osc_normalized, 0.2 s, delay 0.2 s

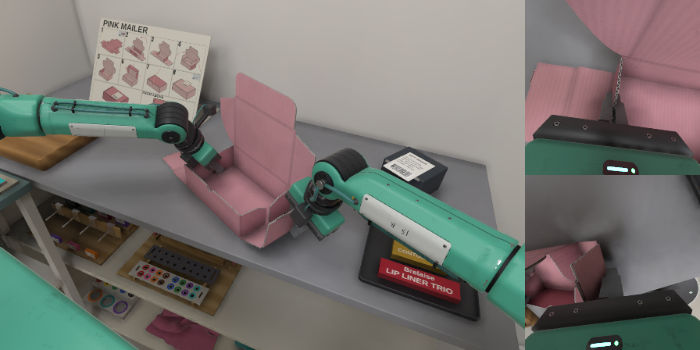R 580 -47 890, 11 32 -94, -34 -88 -34, 0. L 686 242 870, 52 -18 -84, -32 -95 0, 2. Base. Camera 99 -220 1423, 69 38 -61, 51 -86 4

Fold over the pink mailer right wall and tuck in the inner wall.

[0.035, 0.098, 0.039, 0.109, 0.005, -0.087, 1.00, 0.000, 0.000, 0.000, 0.000, 0.000, 0.000, 1.00, 0.000, 0.000, 0.000]
